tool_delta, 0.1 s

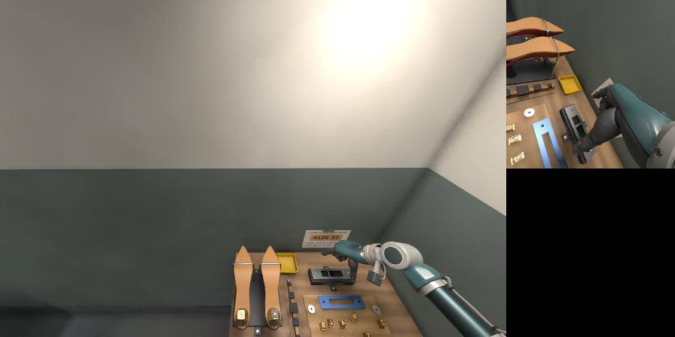R 310 643 326, -8 100 -1, -61 -4 79, 72, tips 15 -12 123, 15 106 124, 6 44 74, -10 40 66, -21 39 60. Base. Head 0 33. Camera 1611, 0 55 84, 100 0 0

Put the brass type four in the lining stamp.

R478459513501496503499t500500500i500500500m500500500r500500501l499500500 B500500500
